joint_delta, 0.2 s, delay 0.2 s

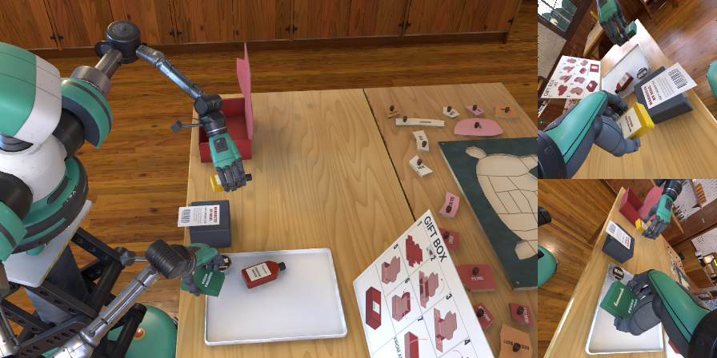R joints 55 43 -48 115 79 -74 -36, 444 -57 932, 18 0 -98, 0 100 0, 51, tips 15 14 125, 21 80 126, 4 80 125, -13 80 122, -28 90 109. L joints 21 102 -26 125 112 -40 -46, 411 287 934, 14 8 -99, -46 89 1, 48, tips 15 -14 124, 21 -76 125, 4 -77 126, -12 -77 121, -27 -90 109. Torso joints 246. Base. Camera 753 -734 1892, -16 73 -66, 98 21 -1

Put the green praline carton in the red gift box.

R500501500501500500500485t500512499i500494500m500497499r500499500l500500500 L501501500502500502502485t500489499i500507499m500503499r500501500l500500500 B478577609
